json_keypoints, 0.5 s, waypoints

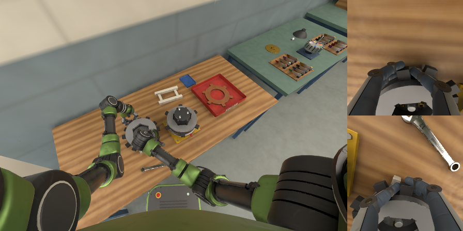R 408 115 873, -1 5 -100, -86 51 3, 15, tips 0 -18 146, 12 8 147, -12 22 147. L 580 275 872, -5 1 -100, 44 -90 -3, 18, tips 0 19 146, 12 -10 148, -12 -22 147. Base. Camera 102 0 1718, 52 -2 -85, -3 -100 0
{"right": {"points": [408.7, 109.0, 992.4, 423.1, 106.0, 872.0, 392.7, 123.9, 873.1], "thumb": [0.0, -17.6, 145.8], "index": [11.5, 7.6, 147.3], "middle": [-11.5, 22.0, 146.9]}, "left": {"points": [586.0, 273.2, 991.9, 588.1, 257.6, 871.4, 571.5, 291.4, 872.7], "thumb": [0.0, 18.9, 145.7], "index": [11.5, -9.5, 148.1], "middle": [-11.5, -22.3, 147.0]}, "base": [0.0, 0.0, 0.000]}

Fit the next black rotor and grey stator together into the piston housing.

{"right": {"points": [409.2, 109.2, 992.5, 416.9, 110.0, 872.3, 399.7, 120.2, 872.9], "thumb": [0.0, 5.7, 134.9], "index": [11.5, -7.4, 139.0], "middle": [-11.5, 1.0, 139.1]}, "left": {"points": [585.8, 272.7, 991.7, 583.9, 265.0, 871.5, 575.1, 283.0, 872.2], "thumb": [0.0, -9.6, 131.3], "index": [11.5, 9.8, 138.1], "middle": [-11.5, 2.3, 137.3]}}
